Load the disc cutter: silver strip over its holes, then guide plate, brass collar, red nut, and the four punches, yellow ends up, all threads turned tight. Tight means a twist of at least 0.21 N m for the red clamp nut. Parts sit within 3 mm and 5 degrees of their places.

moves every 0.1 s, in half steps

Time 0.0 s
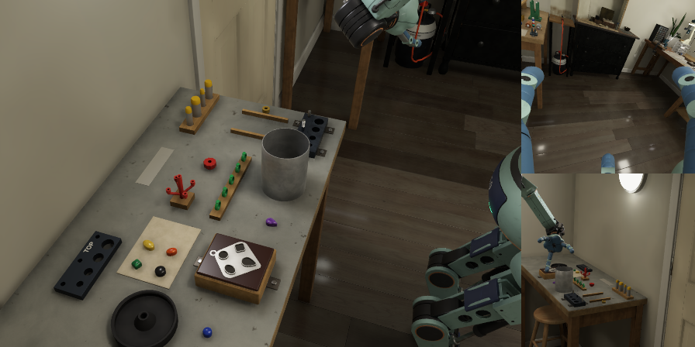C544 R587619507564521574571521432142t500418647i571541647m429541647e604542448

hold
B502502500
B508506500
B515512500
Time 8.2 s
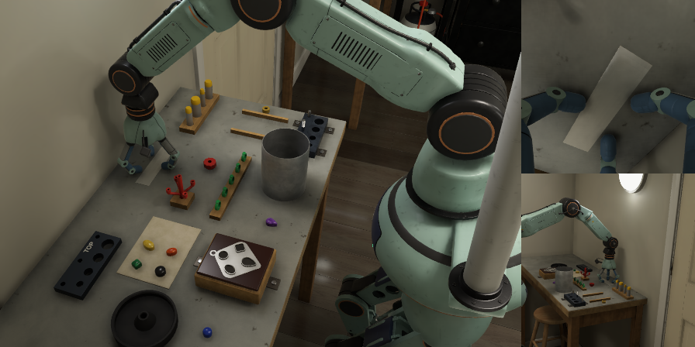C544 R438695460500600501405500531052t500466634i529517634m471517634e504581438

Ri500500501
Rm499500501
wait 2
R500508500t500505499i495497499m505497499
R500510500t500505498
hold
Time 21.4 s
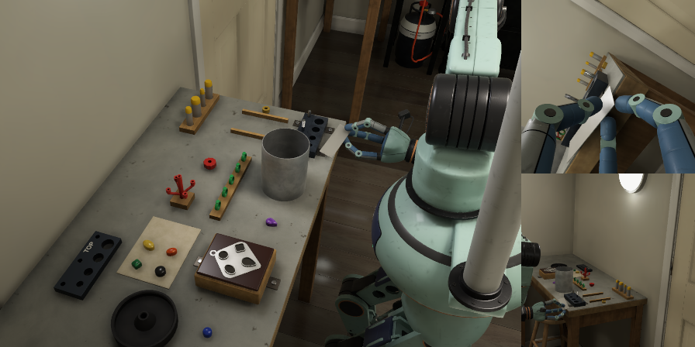C544 R558697492408498540499600501016t500485647i515509646m486508646e616617499

Rt500505500i496498500m504498500
Rt500505500i496497500m503498500
Rt500505500i496497500m503498500
Rt500505500i496497500m504498500
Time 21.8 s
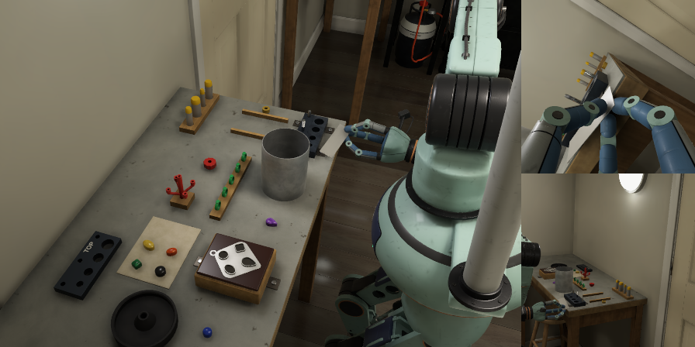C544 R558697492408498540499600501007t500490647i510506647m490506646e616617499

Rt500500499i496498500m504498500
Rt500499499i495497500m504497500
Rm504497500
R498498501i495497500m504497500
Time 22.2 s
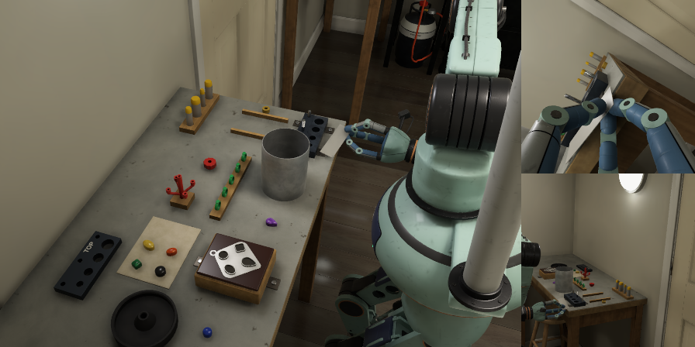C544 R558697492408498540499600501003t500489646i507504648m493504647e616617499

R498496501t500504498i495496496m504497497
R498494501t500512495i486492490m513492491
R498492501t500518490i478487482m521488483
R500492500t500518489i477487481m522488482
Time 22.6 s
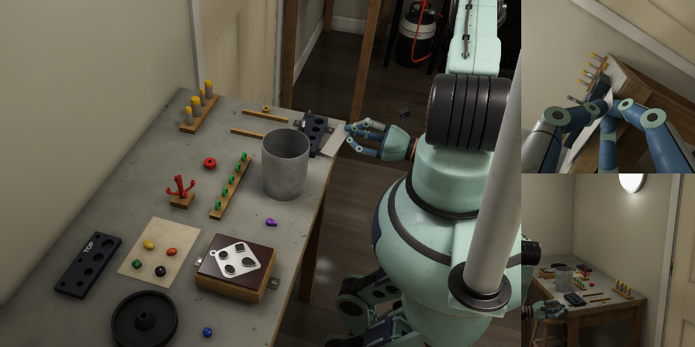C544 R558696492408499540499600501000t500491646i506503646m495503646e616616499

R502492499t500518490i477487482m522487483
R500492500t500517490
R500492500
hold
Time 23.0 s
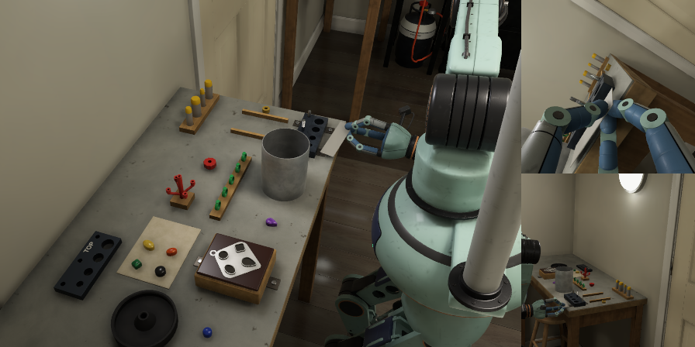C544 R558694492408499540499600501000t500492646i505503646m495503645e616614499

hold
R500500500501500502500
hold
hold
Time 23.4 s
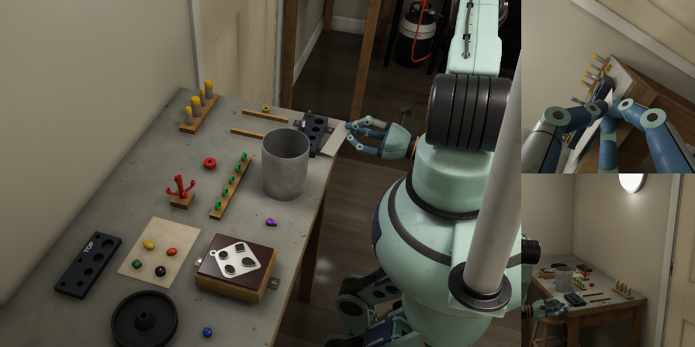C544 R558694492408498540498600501000t500492646i505503646m495503645e616615499

R498488501499500498500
R494474501497500495500
R489470501492498486500
R485470502490496478500
